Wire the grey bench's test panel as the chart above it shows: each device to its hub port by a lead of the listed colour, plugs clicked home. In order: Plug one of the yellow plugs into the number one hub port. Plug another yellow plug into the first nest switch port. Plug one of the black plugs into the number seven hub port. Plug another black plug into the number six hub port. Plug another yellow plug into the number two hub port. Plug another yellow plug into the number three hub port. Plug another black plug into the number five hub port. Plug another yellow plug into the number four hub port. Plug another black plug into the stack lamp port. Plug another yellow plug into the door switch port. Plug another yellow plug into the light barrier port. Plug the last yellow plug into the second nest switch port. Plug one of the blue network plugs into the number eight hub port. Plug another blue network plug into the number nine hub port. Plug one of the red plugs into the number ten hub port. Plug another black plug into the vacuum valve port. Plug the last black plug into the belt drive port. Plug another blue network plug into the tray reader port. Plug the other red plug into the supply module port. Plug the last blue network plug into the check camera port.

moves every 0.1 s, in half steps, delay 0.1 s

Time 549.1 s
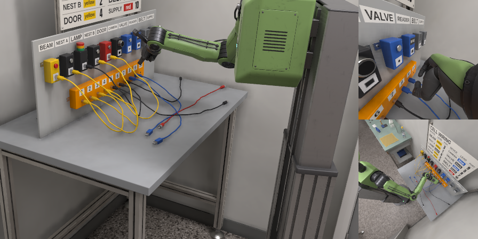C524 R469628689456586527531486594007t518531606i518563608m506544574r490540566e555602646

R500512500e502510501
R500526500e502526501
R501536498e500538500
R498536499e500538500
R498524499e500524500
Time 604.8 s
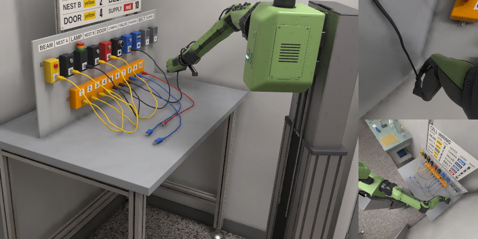C524 R509654757524538589405529513003t518534606i518558608m507545562r490543556e563573685

R498476437528504481500t501509495i502491495
R498470429527504480500t501510495
R499466421527504480500t501512494i501489493
R500460413525502479500t501514493i502487492
R500456402521500478500t501516491i503485490
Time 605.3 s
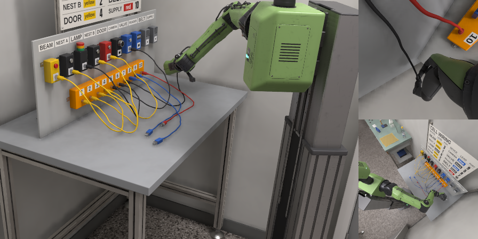C524 R508644735531509595413542525003t517534606i518558608m507545562r490543556e562572685

R497450392517500478500t502517490i504484489
R498446384513498481500t502518489i504483488
R494446383508494484500t503520489i504482488
R492446384503490486500
R484446383498484489500
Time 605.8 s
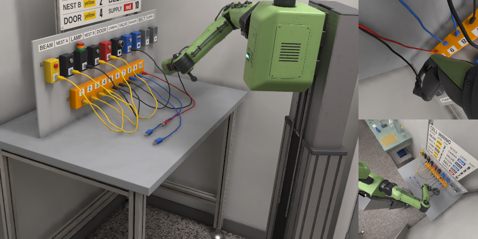C524 R506632709527499596418552523003t517534607i518558608m507545562r490543556e562573685

R479446384492478493500
R467448388485472501500
R457450392478468507500
R439456399475464514500
R427462409473462520500
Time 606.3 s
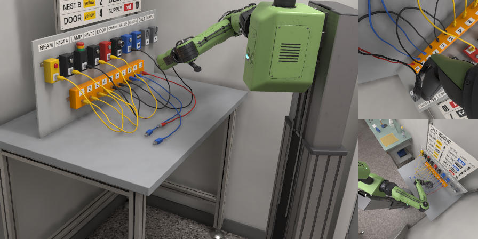C524 R495619680501513599415552494003t517534607i518558608m507545562r490543556e564583684

R420470421476464523500
R422476435479468522500
R430482448485474518500
R441486459488478515500
R456490469494484511500
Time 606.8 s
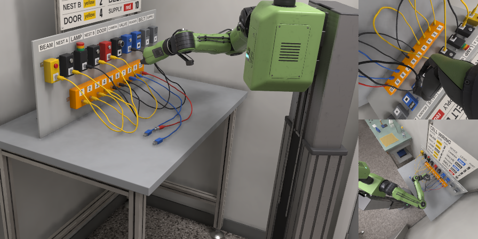C524 R476614665473527592413534465003t518534607i518558608m507545562r490543556e562602676

R472494479498488506500
R485498488499494504500t502518489i504483488
Rt501514492i503486491r500500499
Rt500509495i502490495
hold
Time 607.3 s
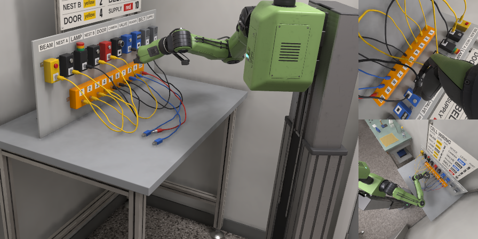C524 R472614662468528590414531460003t517534607i519558608m507545562r490543555e561606674

hold
Ri502490494
R498502499
hold
R499502497500500500500
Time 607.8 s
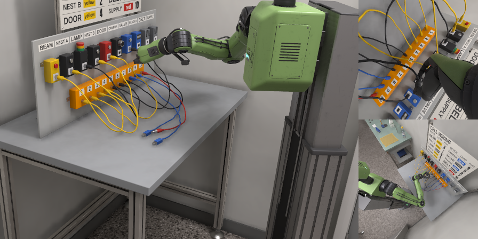C524 R472614662468528590414531459003t517534606i519558609m507545562r490543555e561606673

R501500498
hold
hold
B500500498
B500500489
